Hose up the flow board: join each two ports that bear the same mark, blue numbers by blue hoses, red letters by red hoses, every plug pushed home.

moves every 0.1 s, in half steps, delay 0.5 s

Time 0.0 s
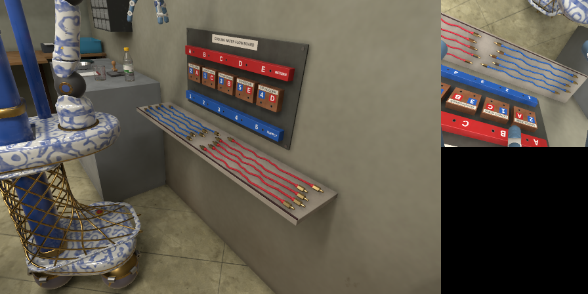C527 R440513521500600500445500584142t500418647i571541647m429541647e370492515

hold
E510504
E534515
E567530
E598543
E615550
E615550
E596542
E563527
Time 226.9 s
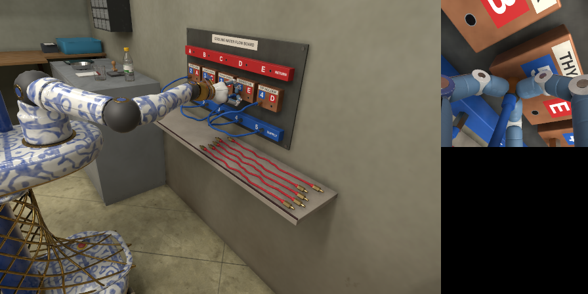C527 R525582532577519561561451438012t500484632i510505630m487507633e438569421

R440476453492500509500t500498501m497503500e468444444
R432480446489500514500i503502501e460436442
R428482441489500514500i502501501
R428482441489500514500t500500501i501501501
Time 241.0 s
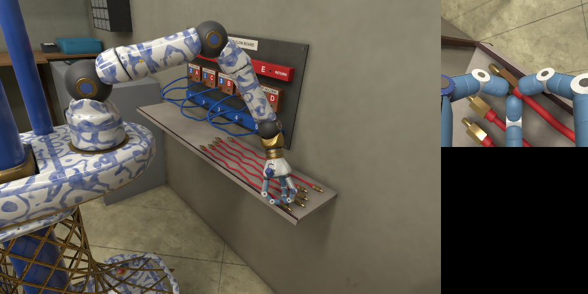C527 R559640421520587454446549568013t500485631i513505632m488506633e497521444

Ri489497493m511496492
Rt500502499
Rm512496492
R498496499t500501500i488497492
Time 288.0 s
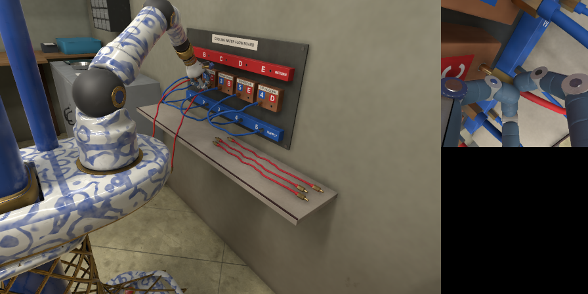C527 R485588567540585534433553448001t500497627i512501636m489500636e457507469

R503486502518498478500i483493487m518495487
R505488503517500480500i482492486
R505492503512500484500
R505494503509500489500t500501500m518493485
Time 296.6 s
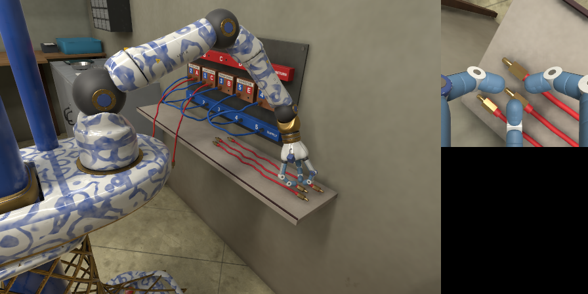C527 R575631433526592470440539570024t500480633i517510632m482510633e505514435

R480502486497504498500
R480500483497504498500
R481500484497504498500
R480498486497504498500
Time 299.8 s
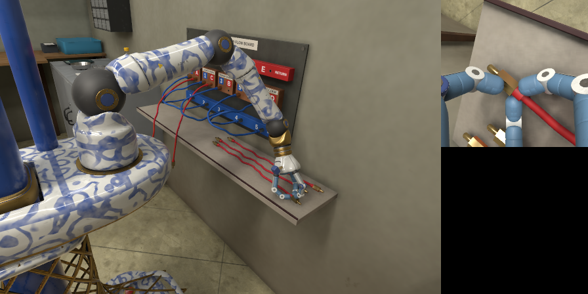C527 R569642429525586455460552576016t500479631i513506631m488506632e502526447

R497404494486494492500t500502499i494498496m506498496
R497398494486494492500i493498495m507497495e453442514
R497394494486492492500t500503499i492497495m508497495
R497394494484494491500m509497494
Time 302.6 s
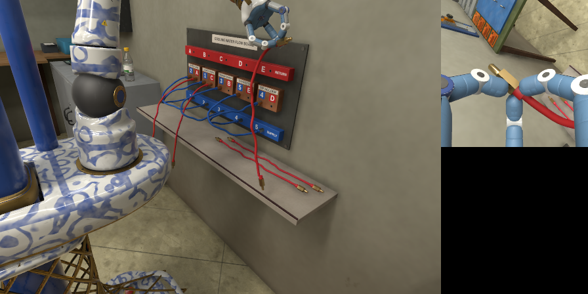C527 R538520428553560439462580546013t500484630i512507632m489506633e445465413

R459546587503476506500
R459548587502476504500m512498491
R459548587502476504500t500505498i489494493m511493492
R460546585502474504500
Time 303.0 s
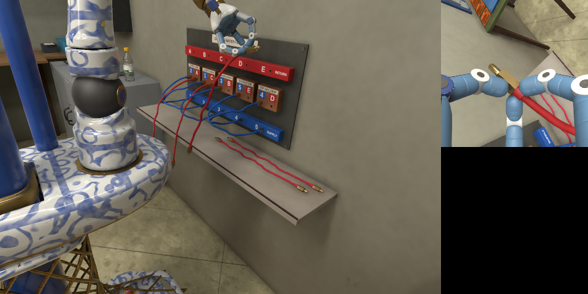C527 R521527441560562450453579540013t500484630i512507632m489506633e442464406

R461546584504474505500
R462546585504474505500t500503500m511494492e483514546
R469546586502472504500
R474546584502470504500
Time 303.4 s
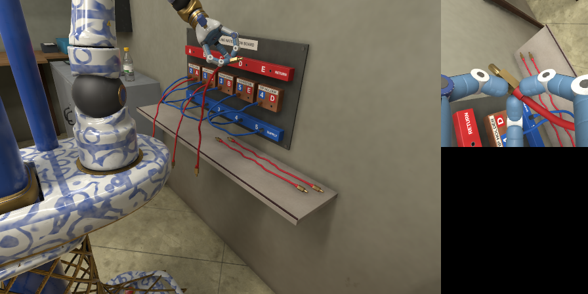C527 R510539463567564463443577530013t500484630i512507632m489507633e440466418

R481548581501468505500
R487548578501466505500
R493548577502464504500
R500546576502462504500
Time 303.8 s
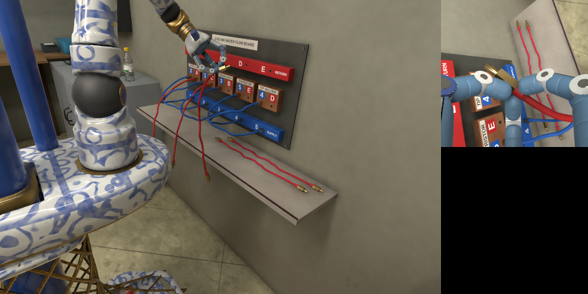C527 R502550482571566477436575519009t500489627i513506633m488504633e436469429

R505546572500460504500
R509546568500462504500
R513544565500462504500
R514542564500462504500
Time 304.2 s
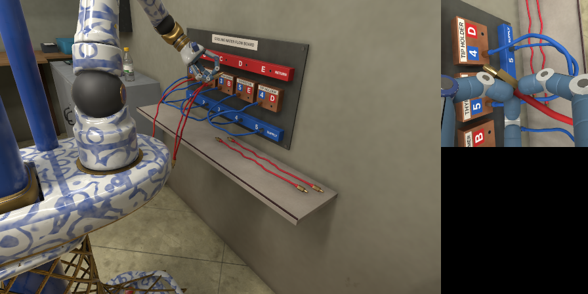C527 R498560498572569492432573505008t500489627i513506633m488504633e435472436

R515542562502462504500
R518542561502462504500
R517540558500462504500
R516536553500466504500
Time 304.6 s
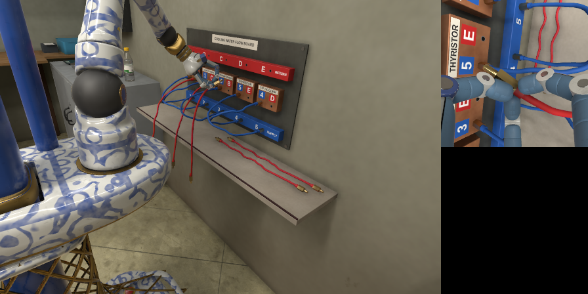C527 R498572516569571514431570483008t500490626i513506633m488504634e437478446

R514526540501474503500
R510516527502482501500
R506506513
hold
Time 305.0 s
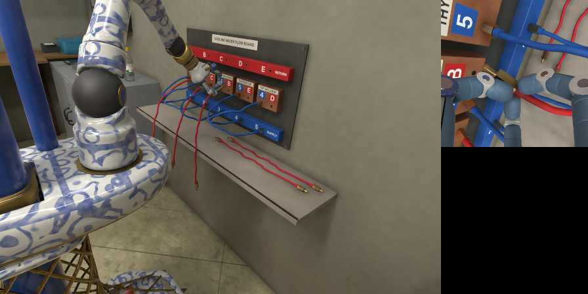C527 R500581529562573530435568467008t500490626i513506633m488504634e440482451

R501498498
hold
hold
hold
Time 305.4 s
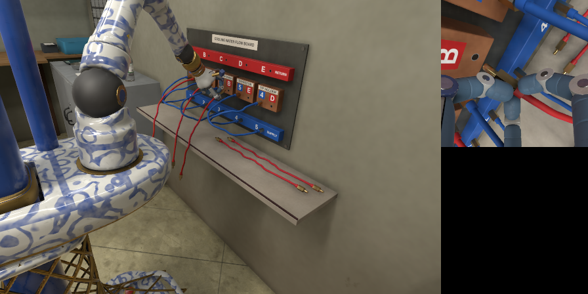C527 R502588539553574541442567454008t500490627i513506633m488504634e445487456

R503500502495498504500
R505500503492496507500
R508498502490494510500
R508496507488492514500
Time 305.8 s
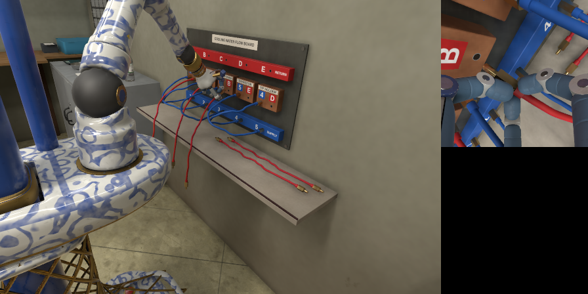C527 R503588539552574542442567454008t500490627i513506633m488504634e445487456

R509498508489494512500
R511500509492496509500
hold
R502498501499498502500
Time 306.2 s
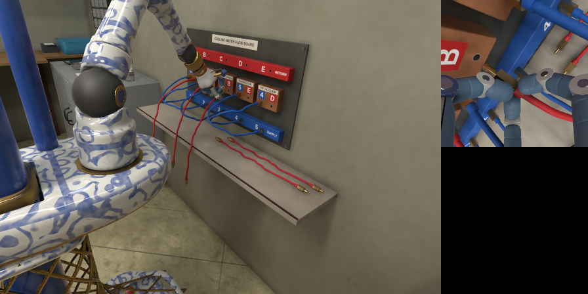C527 R503588539550577540441564451008t500490627i513506633m488504634e450487455

hold
hold
hold
hold
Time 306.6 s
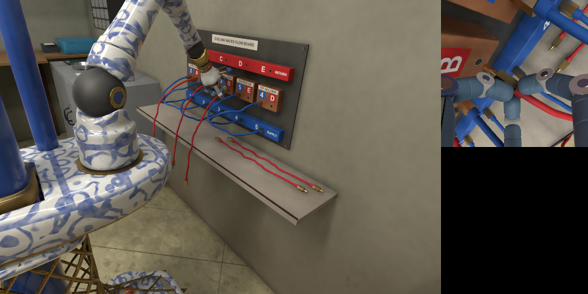C527 R505588541542584536438555444008t500490627i513506633m488504634e461489453

R502498501
R503498502
R505498503
R505498503
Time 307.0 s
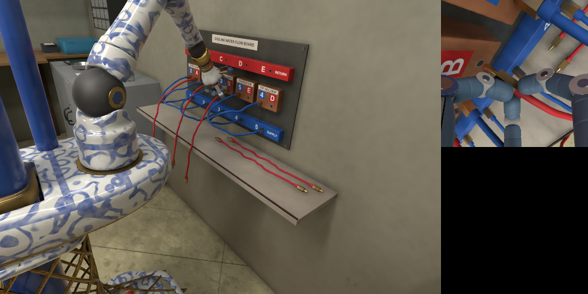C527 R505588541541584536438555443008t500490627i513506633m488504634e461489453

R506500506
R506500506
R505500503
hold
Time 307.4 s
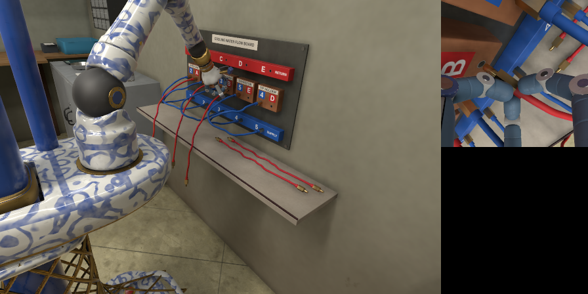C527 R506587542541584536438555443008t500490627i513506633m488504634e462489453

hold
hold
R501496498502500497500
R501492498508500491500i488495491m512496490
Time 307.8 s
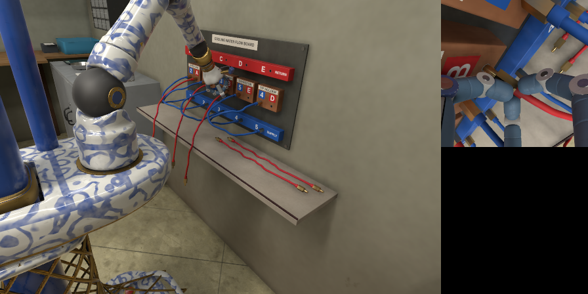C527 R507587543541584536438555443008t500490626i513506633m488504634e463490454

R502488501513500485500
R502484501517502480500
R501484503518502478500
R502486504519500476500
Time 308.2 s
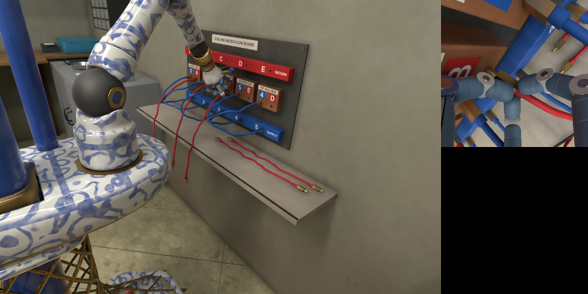C527 R507587543542584536439555443008t500490626i513506633m488504634e462490454

R504488505517500480500m513494491
R501488505512500486500t500501499e408534527
R506492506e452526519
R514496508m513495491e482518515
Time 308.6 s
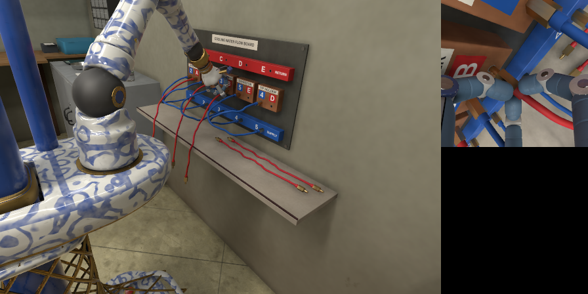C527 R507585543552574544446568450009t500489628i512506633m488505633e448488457

R518496513e495516513
R519496516t500500501e497518512
R522498518e499520513
R526500520e501520514
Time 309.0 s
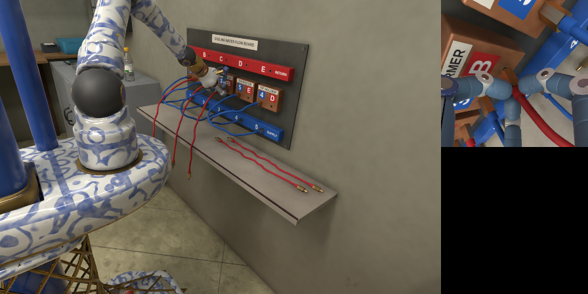C527 R508584544559563551455578456010t500489628i513507634m488505633e429494463

R525498517e505514512
R517496510i487489492e506506506
R511498504m512491492
R503498499
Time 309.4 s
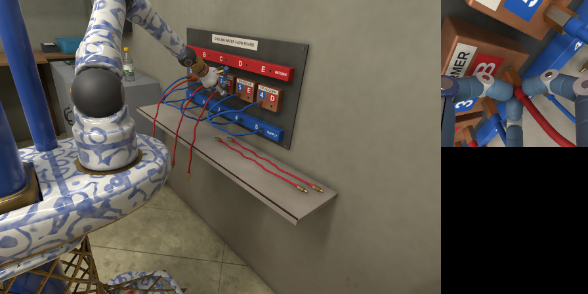C527 R509583545559563551455578457012t500489628i514511633m488508633e427497464

R497498494e511484488
R493496492t500500499i487490491m512492491e507484488
R495494493501500498500
hold
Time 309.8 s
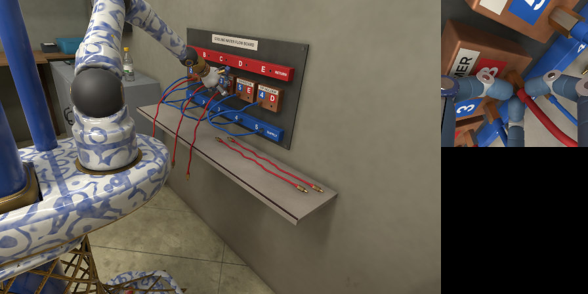C527 R510583545559563551455578457013t500489629i514512633m489509633e427497465

R498494496
Rm512495491
hold
hold
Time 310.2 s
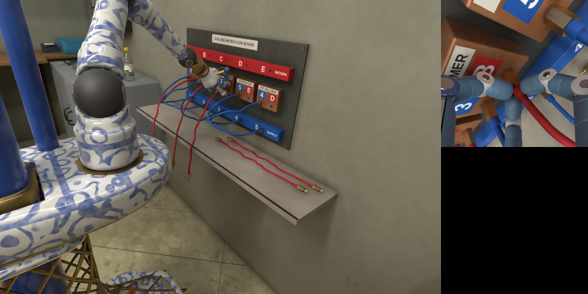C527 R509584544560562551455578457009t500489628i513507634m488505633e429494463

hold
hold
hold
hold
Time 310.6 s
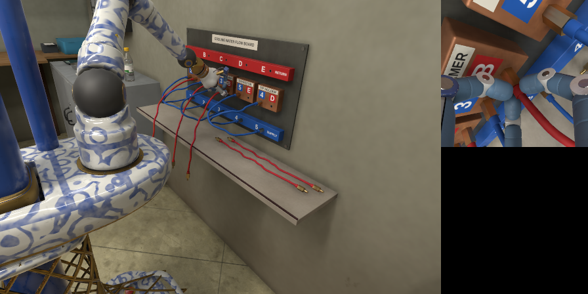C527 R509584544560562551455579457009t500489628i513507634m489504633e429494463

hold
hold
hold
hold
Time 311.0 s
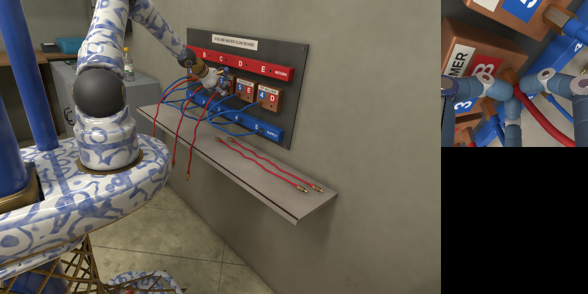C527 R509584544560562551455579457009t500489628i513507634m489504633e429494463

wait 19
Rt500498502i490495492m509497493
R496494495t500495503i497499495m502501496
R494492494t500492504i503503498m495505499
R491482488499502502500t500493503i504503499m494505500
R488478481498504503500i505504501m494505501
R482472476501512505500i503502501m497502501
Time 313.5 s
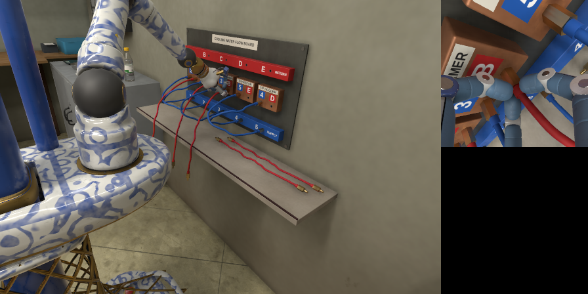C527 R509584544560562551455579457009t500489628i513507634m489504633e429494463

R481468466502520508500i501501500
R478466457501524510500
R480468447502530513500
R481470441501534514500
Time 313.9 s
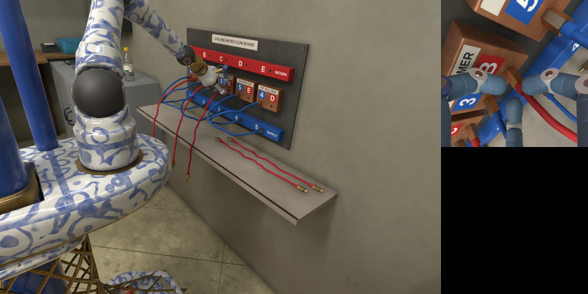C527 R507580542560563550454578457022t500481632i516509632m484509632e421496463

R485470438501536514500
R496476435501536514500
R510480432501536514500
R526486427499536513500
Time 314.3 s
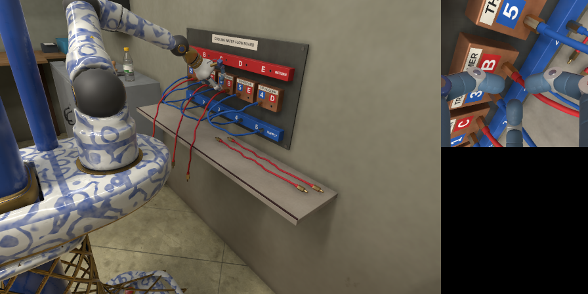C527 R503573533563567540441575468024t500480633i517510632m483510633e400507462

R544492419499536513500
R558498416500536512500
R565500415502536513500
R567500416502536513500
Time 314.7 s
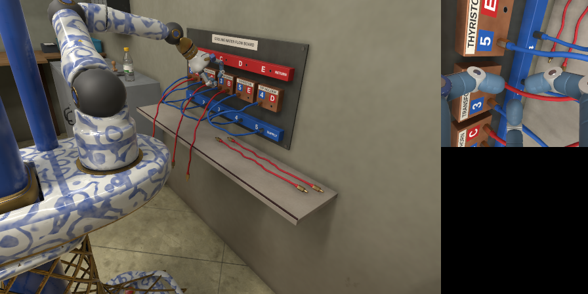C527 R502567518564573525428568487024t500480633i517510632m483510633e393512460

R567500416500534512500
R567500416500534512500
R567498416501534510500
R566500418501534510500
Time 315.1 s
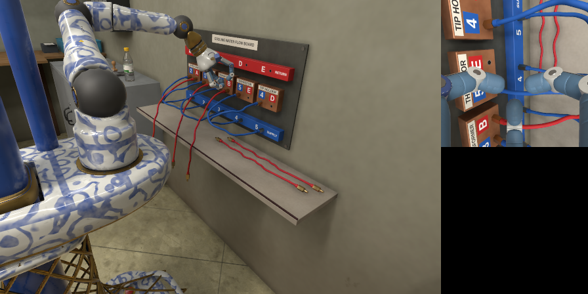C527 R513566500561579509421561508024t500480633i517510632m483510633e399511464

R565504420500532512500
R567512424501532510500
R567524428501530510500
R565536436499526509500
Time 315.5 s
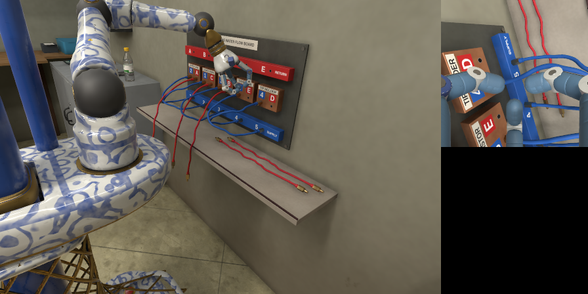C527 R527566482555584495421553529024t500480633i517510632m483510633e414509469

R562548446499524506500
R558558455499520506500
R551568467500516504500
R546574476498512503500
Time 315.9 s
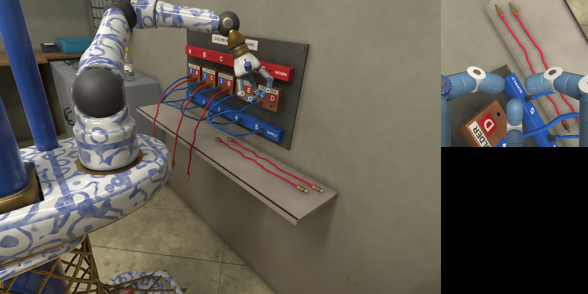C527 R540568466546587485425547547024t500480633i517510632m483510633e428509472

R540576484499508502500
R536578491499506502500
R534578494497506501500
R534578497497504501500
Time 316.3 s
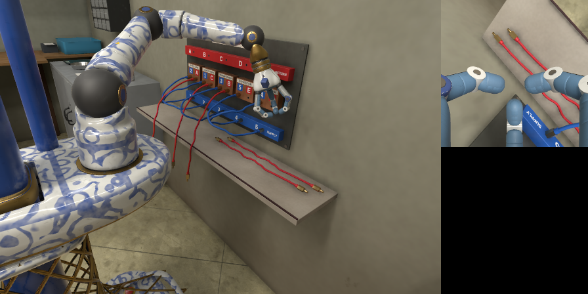C527 R554582454536590476432543559024t500480633i517510632m483510633e451516475

R532580497498504499500
R533578496500504500500
R533576496499504502500
R527570497
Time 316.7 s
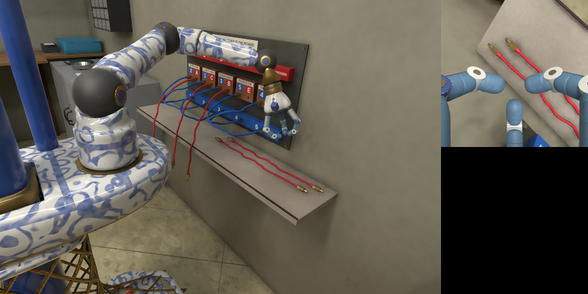C527 R562597451533590473435543563024t500480633i517510632m483510633e460524475

R522552499498502499500
R512530500
R505512499
hold
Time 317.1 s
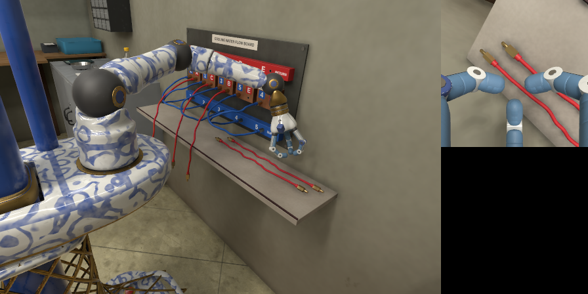C527 R570617450530590469437543564024t500480633i517510632m483510633e472539474

hold
hold
hold
R507512492503504502500
